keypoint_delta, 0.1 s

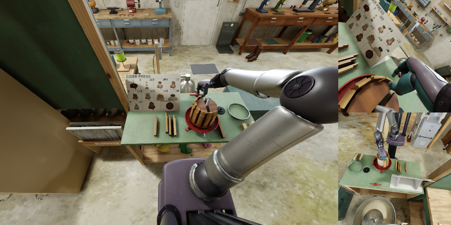R 205 530 534, -2 100 0, -49 -1 87, 8, tips 16 30 124, 16 60 126, 7 45 63, -10 43 56, -22 41 51. Base. Camera 772, 0 81 59, 100 0 0

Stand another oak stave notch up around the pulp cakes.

R491474514496499503505499497t499502501i499502500m500499506r500498506l500499504 B500500500
